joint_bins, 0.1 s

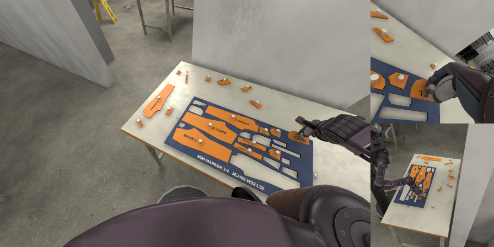R joints 91 113 -111 125 40 -64 83, 287 -498 880, 0 0 -100, 57 -82 0, 6, tips 13 29 104, 20 46 106, 5 47 105, -8 34 51, -17 32 47. Torso joints 637. Base. Camera 117 -11 1344, 53 -7 -85, -14 -99 0

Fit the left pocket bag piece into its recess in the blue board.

128 128 128 128 128 128 128 0 128 128 128 128 128 128 128 128 128 128 128 128 128 128 128 128 138 147 124
